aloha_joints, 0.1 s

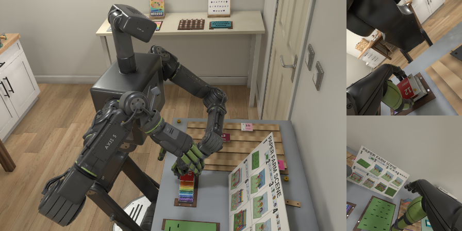R joints 120 86 -70 137 100 -100 51, 302 -308 420, 0 0 -100, 100 0 0, 96, tips 15 -12 123, 21 106 124, 4 106 125, -13 107 122, -28 104 102. L joints 52 9 -82 97 90 -90 -86, 235 -56 58, 0 -6 -100, 99 17 -1, 55, tips 15 -10 124, 24 -80 125, 6 -80 125, -10 -41 60, -22 -40 54. Torso joints 473. Base. Camera 506 -874 1069, -27 73 -63, 95 30 -7
[0.903, 0.158, -1.425, 1.700, 1.568, -1.565, -1.503, 0.57, 0.015, -0.010, 0.124, 0.024, -0.080, 0.125, 0.006, -0.080, 0.125, -0.010, -0.041, 0.060, -0.022, -0.040, 0.054, 2.094, 1.502, -1.213, 2.389, 1.738, -1.738, 0.899, 1.00, 0.015, -0.012, 0.123, 0.021, 0.106, 0.124, 0.004, 0.106, 0.125, -0.013, 0.107, 0.122, -0.028, 0.104, 0.102, 0.473, 0.000, 0.000, 0.000]

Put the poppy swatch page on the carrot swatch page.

[0.892, 0.157, -1.435, 1.683, 1.555, -1.555, -1.521, 0.42, 0.015, -0.016, 0.124, 0.024, -0.077, 0.125, 0.006, -0.077, 0.125, -0.010, -0.041, 0.060, -0.022, -0.040, 0.054, 2.094, 1.502, -1.213, 2.389, 1.738, -1.738, 0.899, 1.00, 0.015, -0.012, 0.123, 0.021, 0.106, 0.124, 0.004, 0.106, 0.125, -0.013, 0.107, 0.122, -0.028, 0.104, 0.102, 0.473, 0.000, 0.000, 0.000]
